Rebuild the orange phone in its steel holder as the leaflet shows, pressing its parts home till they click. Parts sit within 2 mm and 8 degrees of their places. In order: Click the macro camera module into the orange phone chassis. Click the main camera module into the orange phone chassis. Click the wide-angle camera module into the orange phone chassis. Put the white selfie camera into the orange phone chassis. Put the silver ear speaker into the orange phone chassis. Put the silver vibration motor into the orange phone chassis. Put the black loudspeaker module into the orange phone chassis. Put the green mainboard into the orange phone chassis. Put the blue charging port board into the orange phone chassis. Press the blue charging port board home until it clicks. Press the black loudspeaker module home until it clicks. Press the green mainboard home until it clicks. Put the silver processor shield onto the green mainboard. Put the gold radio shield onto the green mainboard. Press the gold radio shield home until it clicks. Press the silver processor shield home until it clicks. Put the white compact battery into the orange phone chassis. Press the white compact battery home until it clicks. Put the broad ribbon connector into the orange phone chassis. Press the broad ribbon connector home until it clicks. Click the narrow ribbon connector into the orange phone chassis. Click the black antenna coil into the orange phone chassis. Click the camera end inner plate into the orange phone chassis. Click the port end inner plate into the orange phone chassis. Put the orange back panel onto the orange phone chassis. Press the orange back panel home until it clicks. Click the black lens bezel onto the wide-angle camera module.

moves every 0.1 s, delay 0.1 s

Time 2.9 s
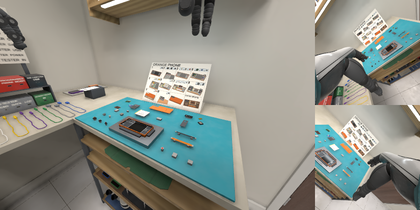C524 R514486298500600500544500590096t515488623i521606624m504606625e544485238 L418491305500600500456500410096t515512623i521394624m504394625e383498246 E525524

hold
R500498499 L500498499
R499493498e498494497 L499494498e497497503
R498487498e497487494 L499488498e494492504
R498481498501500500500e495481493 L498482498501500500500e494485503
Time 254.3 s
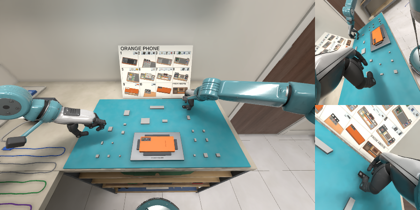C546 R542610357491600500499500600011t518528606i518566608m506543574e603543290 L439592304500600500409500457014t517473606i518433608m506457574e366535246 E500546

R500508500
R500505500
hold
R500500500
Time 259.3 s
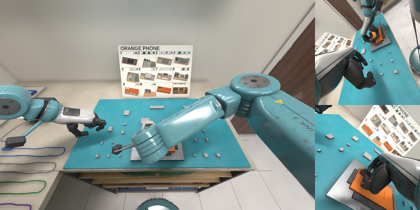C546 R489607305491600501505500600003t518533607i519559608m506543567e559545304 L439592304500600500409500457014t517473606i518433608m506457574e366535246 E500546

Rt499500500i500499500
Rt500499500i500501500
Rt500498500i500502500
Rt500497500i500503500
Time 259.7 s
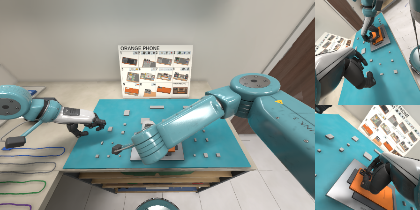C546 R489607305491600501505500600004t517532607i518559608m506543567e559545304 L439592304500600500409500457014t517473606i518433608m506457574e366535246 E500546

Ri499505500m500500503
Rt500499500m500500505
Rm500500506
hold
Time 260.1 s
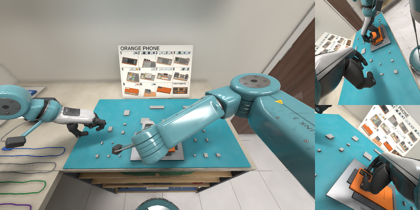C546 R489607305491600501505500600009t517530607i518564608m506543571e560545304 L439591304500600500409500457014t517473606i518433608m506457574e366535246 E500546

hold
R499498500m500500501
R499497500t500503500i500496500m500500501
R499497500499500499500t500505500i501494500
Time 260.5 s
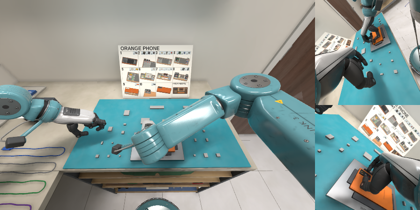C546 R489606305491600501505500600009t517530607i518565608m506543573e559545304 L439591304500600500409500457014t517473606i518433608m506457574e366535246 E500546

R498499500499500497500
R498500500500500496500i501494500
R498500500500500496500i500494500
R497500500500500496500t500501500i500494500
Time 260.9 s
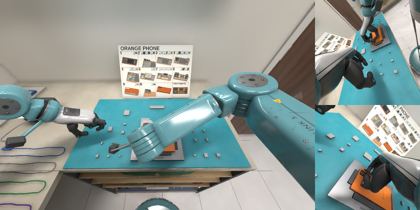C546 R488606305495600500505500600001t517535607i519558609m506543574e558544304 L439592304500600500409500457014t517473606i518433608m506457574e366535246 E500546

R497500499500500496500t500502500i501494499
R498502499t500503500
R500504500t500503500
R501505502t500504500
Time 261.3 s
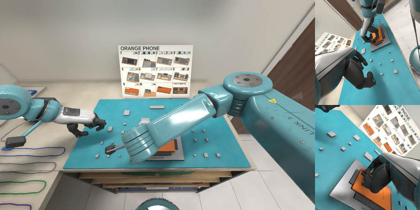C546 R488607304500600500505500600000t518537607i519552608m506543574e554544303 L439592304500600500409500457014t517473606i518433608m506457574e366535246 E500546

Rt500502500
R500504500t501507496i501493496m500500499
R501504498t502514491i503487491m500500497
R502504499t503520486i504482486
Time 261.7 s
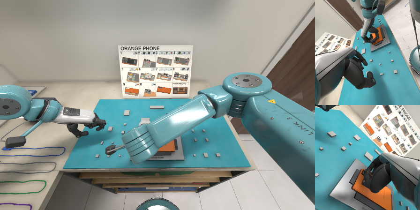C546 R487607305499600500505500600000t517539606i520550607m506543573e554545304 L439592304500600500409500457014t517473606i518433608m506457574e366535246 E500546

R502504501t503520487m500500497
R500505501m500500497
R498505501m500500497
R499506501m500500497
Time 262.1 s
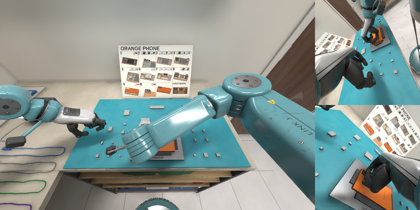C546 R487607305499600500505500600000t517539605i520549606m506543569e554545304 L439591304500600500409500457014t517473606i518433608m506457574e366535246 E500546

R501507502m500500497
R501509501m500500497
R501510500m500500497
Ri504484488m500500497
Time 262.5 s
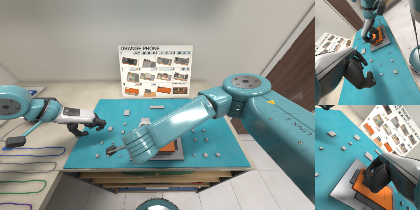C546 R487608305499600501505499600000t518539605i520549606m506543565e554545304 L439591304500600500409500457014t517473606i518433608m506457574e366535246 E500546

Rt503519488
R501503501t502514492i502490493m500500501
R501496501t501502499i500503499m500500507
R501490501t500493501i498512501m500500506e499491500
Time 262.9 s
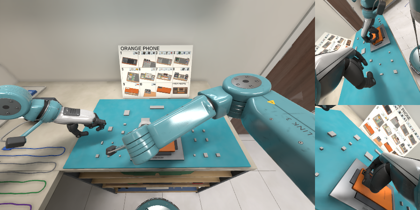C546 R488607305499600500505500600000t517539605i520549606m506543564e554545303 L439592304500600500409500457014t517473606i518433608m506457574e366535246 E500546

R500486500t500492501i498513501
R499490499m500500502
Rt500496501m500500502
Rm500500502
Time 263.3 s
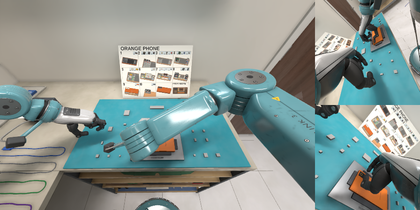C546 R488603305499600500505500600005t517533606i518562607m506543570e554542304 L439592304500600500409500457014t517473606i518433608m506457574e366535246 E500546

Rm500500502
R501498500500499500500t500497500i500503500m500500502
R506490501500495500500t499491501i499508500m500500502
R514483502500489500500t499487500i499513500
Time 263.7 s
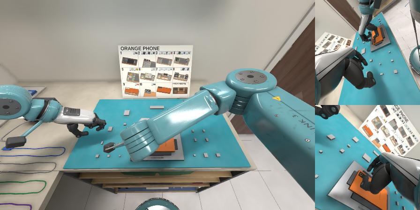C546 R488603305500600500504500600008t518530606i518564607m506543573e555542304 L439592304500600500409500457014t517473606i518433608m506457574e366535246 E500546

R527485504500484500500t498489501i498511500
R538492505500482500500t498493500i499507500
R543495506499481500500t499497500m500500501e564488488
R544496505499480499500e568488482
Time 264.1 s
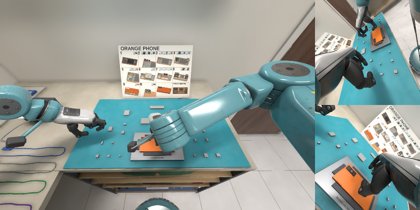C546 R503597307500600500477500597027t515518607i516576608m506543574e578536301 L439592304500600500409500457014t517473606i518433608m506457574e366535246 E500546

R544496505500480499500e567490474
R544496505500481500500e565493467
R544496505500481500500e563494460
R544497503499481500500e557496455
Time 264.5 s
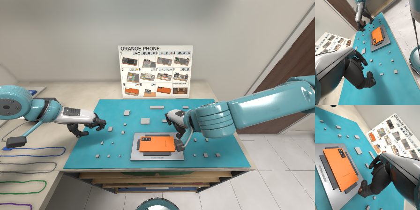C546 R521595309500600500450500587027t516517607i516577608m506543574e606532288 L439592304500600500409500457014t517473606i518433608m506457574e366535246 E500546

R544495500499481500500e550496451
R544496497500481500500e543497449
R544496496500480500500e537499448
R544496496500480499500
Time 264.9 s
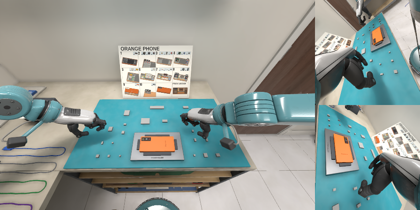C546 R540594308500600500428500569027t516517607i516577608m506543574e625532267 L439592305500600500409500457014t517473606i518433608m506457574e366535246 E500546

R543496495500481499500
R542496495500481500500
R536497495500483500500
R528497496500486499500
